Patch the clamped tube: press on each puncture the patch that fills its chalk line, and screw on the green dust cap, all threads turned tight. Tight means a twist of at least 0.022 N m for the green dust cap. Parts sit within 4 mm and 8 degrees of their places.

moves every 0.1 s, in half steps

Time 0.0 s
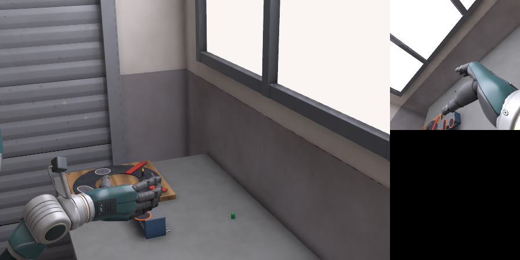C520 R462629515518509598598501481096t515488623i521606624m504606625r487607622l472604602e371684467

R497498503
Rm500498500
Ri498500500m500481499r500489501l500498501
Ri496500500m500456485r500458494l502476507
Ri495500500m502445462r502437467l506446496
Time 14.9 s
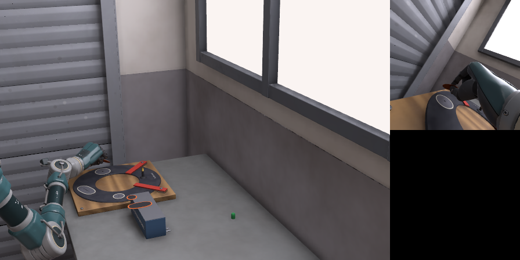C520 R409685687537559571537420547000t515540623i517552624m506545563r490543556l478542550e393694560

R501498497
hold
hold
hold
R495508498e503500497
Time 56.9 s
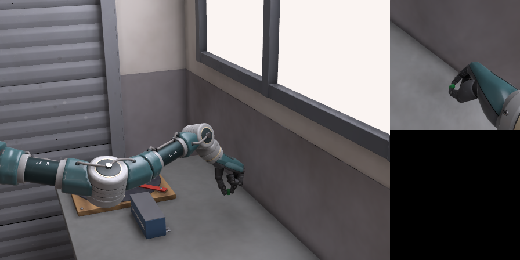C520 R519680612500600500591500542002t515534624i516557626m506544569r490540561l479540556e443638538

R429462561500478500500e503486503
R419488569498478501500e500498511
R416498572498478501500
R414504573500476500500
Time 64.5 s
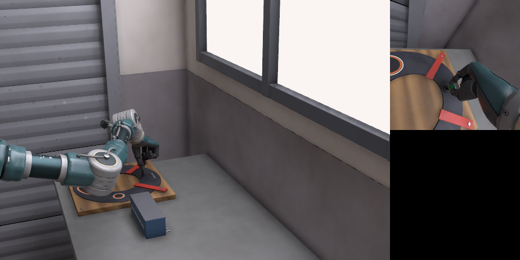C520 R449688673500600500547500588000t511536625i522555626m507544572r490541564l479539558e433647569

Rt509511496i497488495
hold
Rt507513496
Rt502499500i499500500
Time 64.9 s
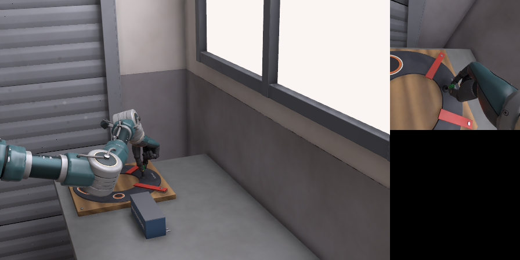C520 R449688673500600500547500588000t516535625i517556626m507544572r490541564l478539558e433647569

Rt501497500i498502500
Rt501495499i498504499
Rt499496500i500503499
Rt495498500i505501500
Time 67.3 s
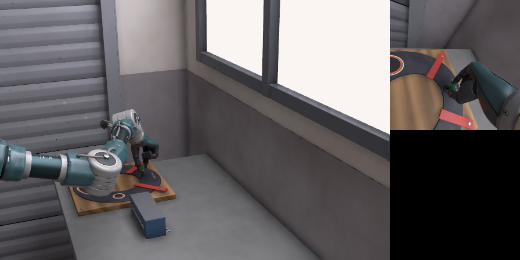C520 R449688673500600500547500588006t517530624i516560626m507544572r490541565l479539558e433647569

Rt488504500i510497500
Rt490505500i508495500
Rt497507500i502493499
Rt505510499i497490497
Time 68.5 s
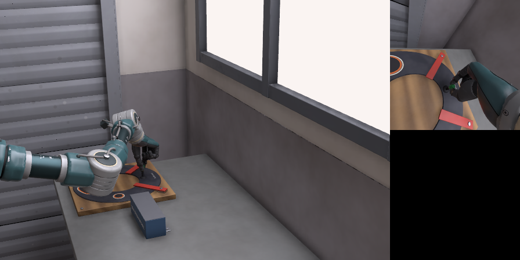C520 R449688673500600500547500588000t512535624i520556626m507544572r490541565l479539558e433647569

Ri498487495
Rt507513496
Rt502499500i498500500
Rt501496500i500503500
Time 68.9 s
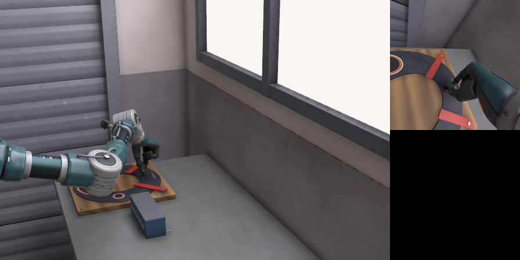C520 R449688673500600500547500588001t517535625i516557626m507544572r490541565l479539558e433647569

Rt501495499i500504499
Rt499496499i502502499
Rt494499500i506501500
Rt489502500i509498500
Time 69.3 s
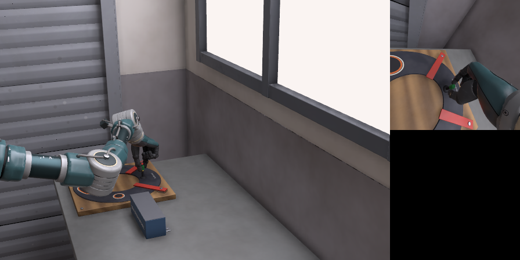C520 R449688673500600500547500588007t515530624i518560625m507544572r490541565l479539558e433647569

Rt489505500i509495500
Rt494506500i505494500
Rt502509499i499492498
Rt508512498i495488496
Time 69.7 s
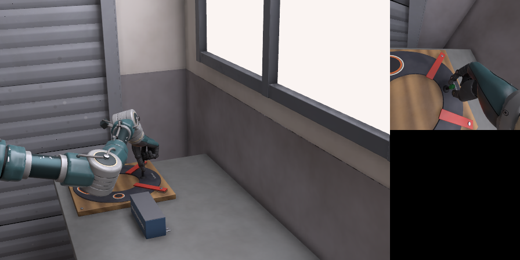C520 R449688673500600500547500588000t505535624i527555625m507544572r490541565l479539558e433647569

Rt510512498i495488496
Rt510507499i496491497
Ri496491497
Rt510507498
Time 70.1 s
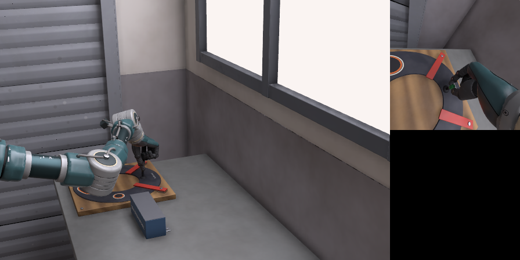C520 R449688673500600500547500588000t509538625i524554626m507544572r490541565l479539558e433647569

Rt509509497i495490495
Rt509510496i496489495
Ri496488495
Rt507512495
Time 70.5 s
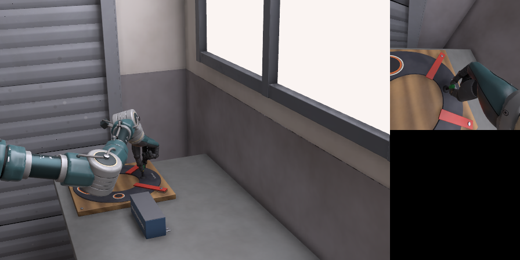C520 R449688673500600500547500588000t514535625i519556626m507544572r490541565l479539558e433647569

Rt506513495
hold
Rt501498500i500501500
Rt500495500i500504500
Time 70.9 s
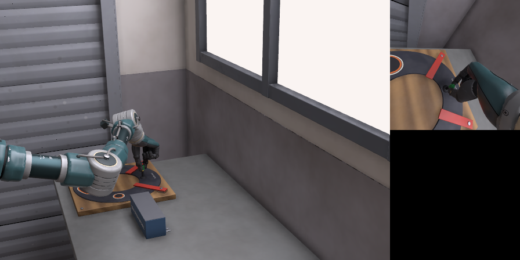C520 R449688673500600500547500588001t518534624i516557626m507544572r490541565l479539558e433647569

Rt499496500
Rt495498500i504502500
R498500501t491501500i508499500
Rt489504500i510496500
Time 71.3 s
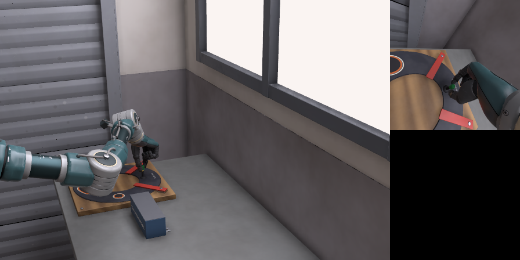C520 R449688673500600500547500588007t513530624i520560626m507544572r490541565l479539558e433647569

Rt492506500i507495499
Rt499507499i502493498
Rt506510498i496490497
Rt509512498i494488496
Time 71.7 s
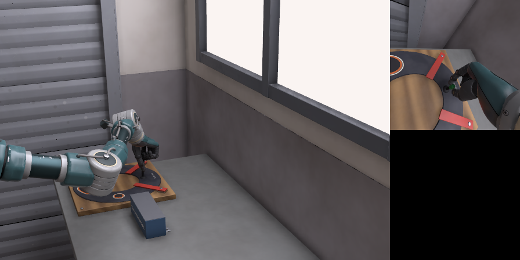C520 R449688673500600500547500588000t506537624i527554625m507544572r490541565l479539558e433647569

Rt510507499i495491497
Rt510507499
Rt510508498
Ri497490496
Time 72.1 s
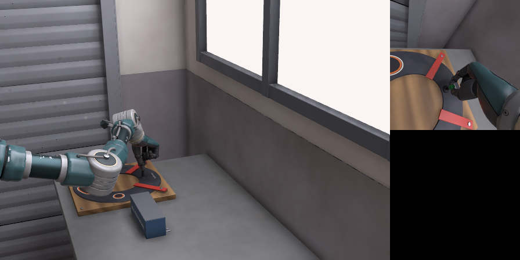C520 R449688673500600500547500588000t509537625i523555626m507544572r490541565l479539558e433647569

Rt509509496i496489495
Rt509510496
Rt509511496i497488495
hold
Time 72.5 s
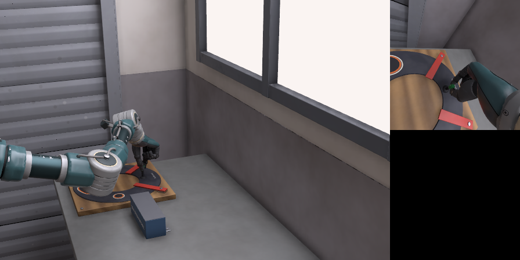C520 R449688673500600500547500588000t513535624i518556626m507544572r490541565l479539558e433647569

hold
Rt503499500i500501500
Rt502496500i500504500
Rt502495500i500504500
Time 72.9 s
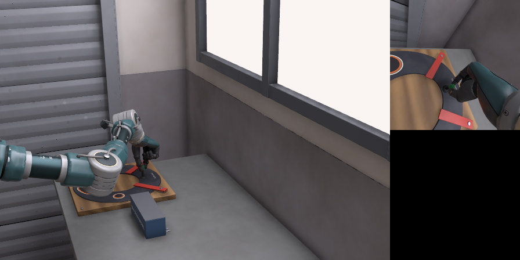C520 R449688673500600500547500588002t516534625i516558626m507544572r490541565l479539558e433647569

Rt498497500i502503500
Rt492499500i506500500
Rt489503500i510497500
Rt490505500i509495500
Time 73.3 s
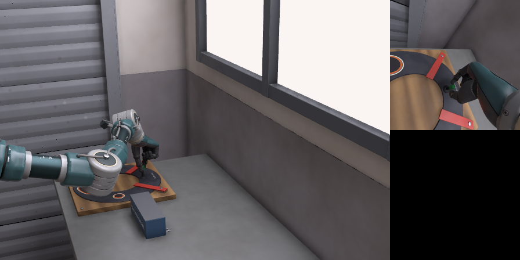C520 R449688673500600500547500588007t512530625i520560626m507544572r490541565l479539558e433647569

Rt496507499i504494499
Rt504509499i498491498
Rt509512498i495488496
Rt511508499i495490497
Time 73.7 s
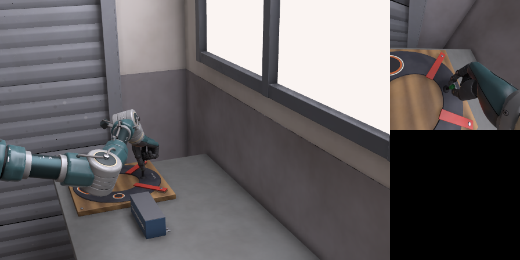C520 R449688673500600500547500588000t508538624i525553625m507544572r490541565l479539558e433647569

hold
Rt509507498
Rt509508497i496490495
Rt509509496
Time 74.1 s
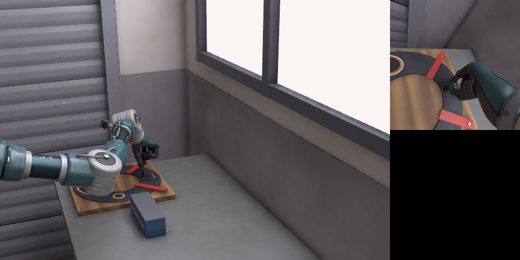C520 R449688673500600500547500588000t510537625i524554626m507544572r490541565l479539558e433647569

Rt509511496i496489495
hold
Ri497488495
hold
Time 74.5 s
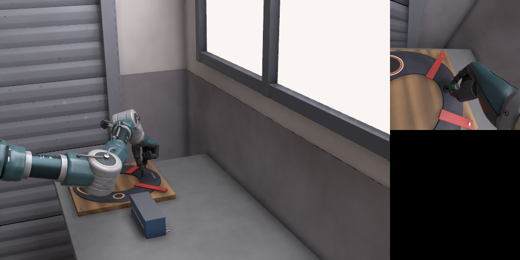C520 R449688673500600500547500588000t514534625i518556626m507544572r490541565l479539558e433647569

Rt503500500i498500500
Rt502498499i500502500
Rt501495500i500504500
Rt499497499
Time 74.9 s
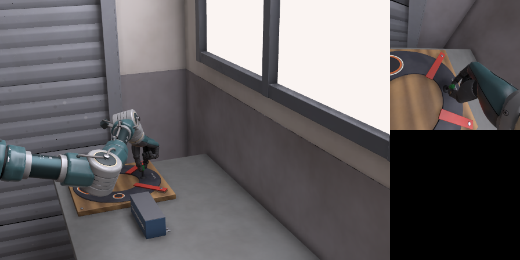C520 R449688673500600500547500588005t517532624i516559626m507544572r490541565l479539558e433647569

Rt495498500i505502500
Rt490502500i509499500
Rt489505500i510496500
Rt493506500i506494500
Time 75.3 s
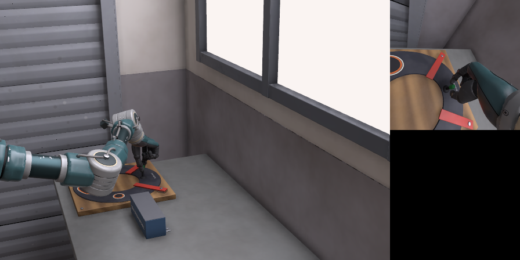C520 R449688673500600500547500588004t508532624i525559626m507544572r490541565l479539558e433647569

Rt500508499i500492498
Rt507511499i495489497
Rt509512498i494487496
Rt510507499i496491497
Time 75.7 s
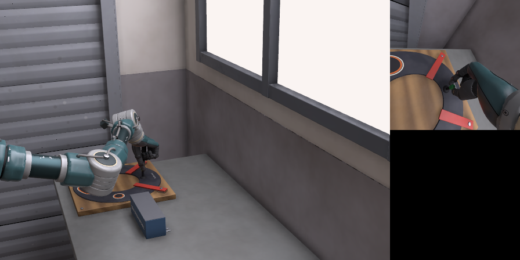C520 R449688673500600500547500588000t507538624i525554625m507544572r490541565l479539558e433647569

Rt510507498
Ri497491496
Rt509509497i496490495
Rt508510496i496489495
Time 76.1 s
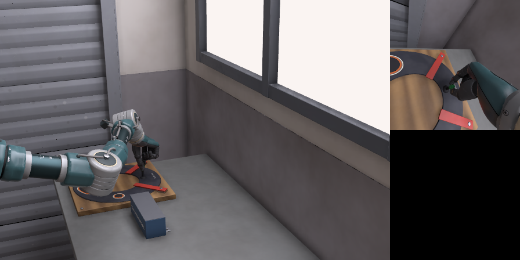C520 R449688673500600500547500588000t512536625i522555626m507544572r490541565l479539558e433647569

Rt508511496
Rt507512495i498488495
Rt506513495i499487495
hold
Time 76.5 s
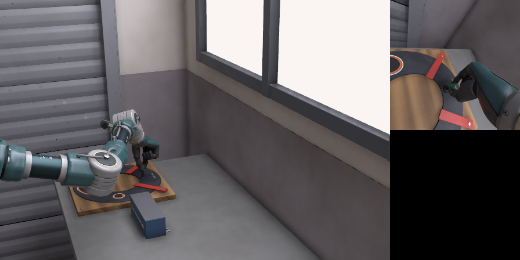C520 R449688673500600500547500588001t517534624i516556626m507544572r490541565l479539558e433647569

Rt501499500i500501500
Rt500496500i499504500
Rt500496500i500504500
Rt497497500i503503500
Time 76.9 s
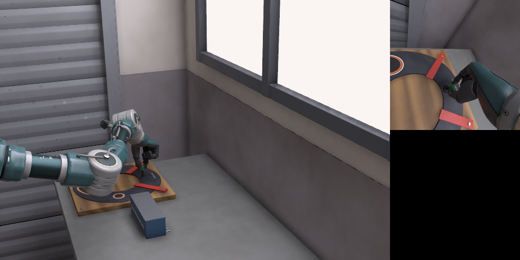C520 R449688673500600500547500588005t517531624i516559626m507544572r490541565l479539558e433647569

Rt492500500i508500500
Rt488504500i510497500
Rt490505500i508495500
Rt497507500i502493499
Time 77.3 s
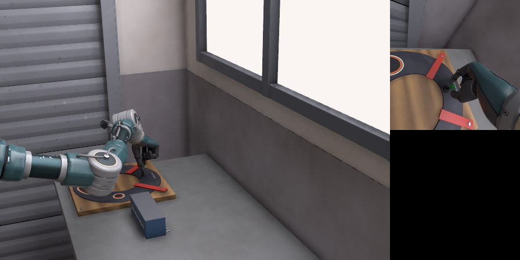C520 R449688673500600500547500588003t506533624i526558626m507544572r490541565l479539558e433647569

Rt505510499i497490498
Rt510512498i495487496
Rt511507499i496490497
R497500499t510507498i496491496
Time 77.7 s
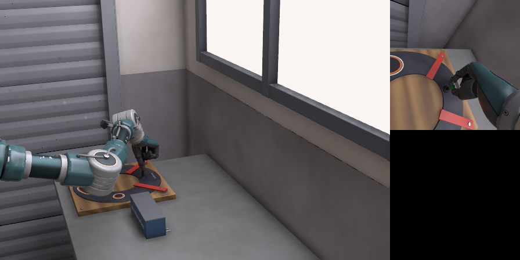C520 R449688673500600500547500588000t508538624i525553626m507544572r490541565l479539558e433647569

hold
Rt509508497i495490495
Rt509509497
Rt510510496i496489495
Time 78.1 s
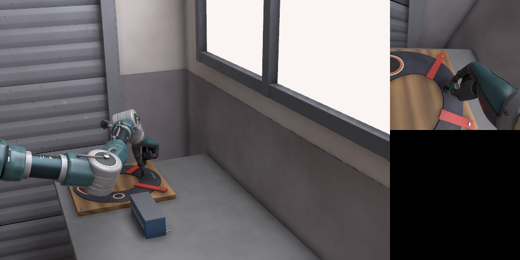C520 R449688673500600500547500588000t510536624i521555626m507544572r490541565l479539558e433647569

hold
Rt508512496i498487495
Rt507513496
Rt502499500i499500500
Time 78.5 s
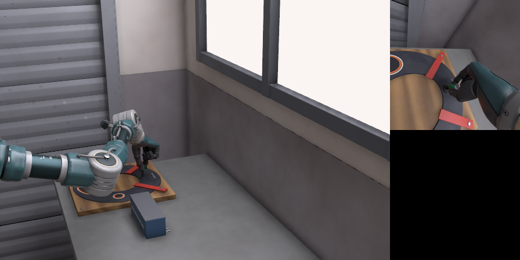C520 R449688673500600500547500588000t516535624i516556626m507544572r490541565l479539558e433647569

Rt502496500i500503500
Rt501495500i499504500
Rt499496499i501503499
Rt494499500i506501500
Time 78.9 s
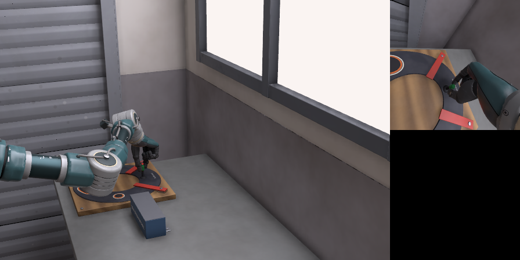C520 R448688673500600500547500588007t517530624i516560626m507544572r490541565l479539558e433647569

Rt490502500i510498500
Rt489505500i510495500
Rt494506500i505494499
Rt502509499i499491498
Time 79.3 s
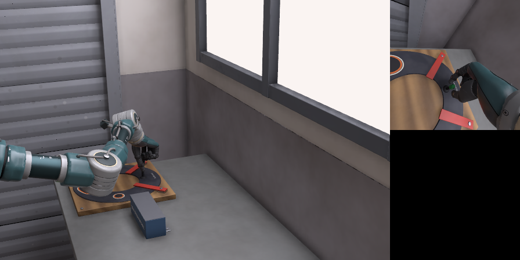C520 R449688673500600500547500588001t505534624i527556625m507544572r490541565l479539558e433647569

Rt508512499i495488497
Rt509512498i494488496
Rt509507499i495491497
Rt510507498
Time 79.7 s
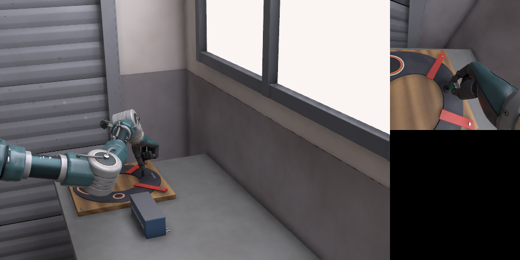C520 R448688673500600500547500589000t508538625i523554626m507544572r490541565l479539558e433647569

Rt510508497i497491496
Ri497490495
Rt508511496i497489495
Ri497488495
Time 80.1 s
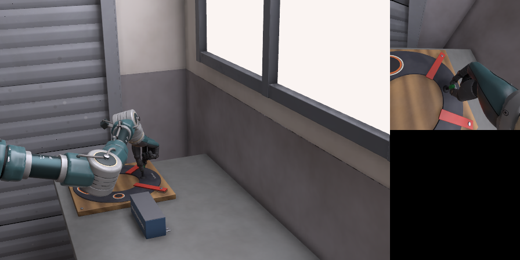C520 R449688673500600500547500588000t513535625i521556626m507544572r490541565l479539558e433647569

Rt507512495
Rt506513495
hold
Rt501498500i498502500
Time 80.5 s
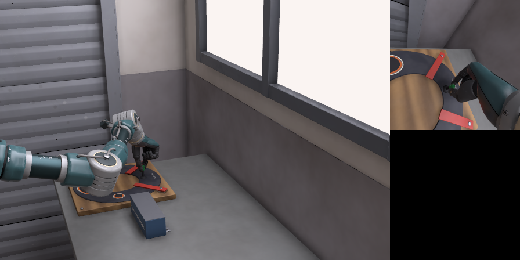C520 R449688673500600500547500588001t516534624i517556626m507544572r490541565l479539558e433647569

Rt501495500i498505500
Rt500496500i499504500
Rt496498500i504502500
Rt491501500i509499500
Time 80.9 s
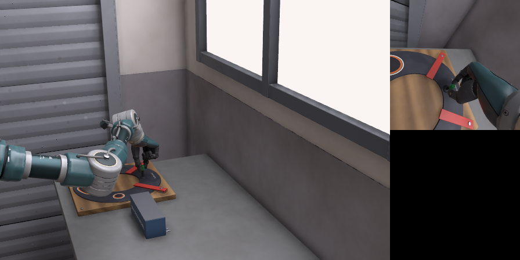C520 R449688673500600500547500588007t516530624i517560626m507544572r490541565l479539558e433647569

Rt489504500i511496500
Rt492506499i507495499
Rt499508499i501493498
Rt506510499i496489497
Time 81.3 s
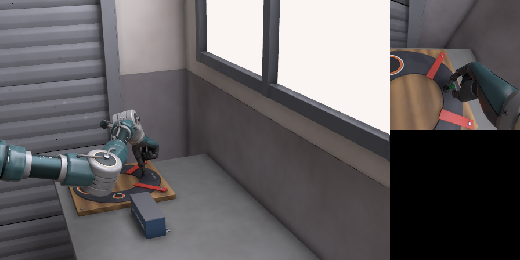C520 R449688673500600500547500588000t505535624i527556625m507544572r490541565l479539558e433647569

Rt509512498i494487496
Rt510507499i495490497
Ri496491497
Rt510507498
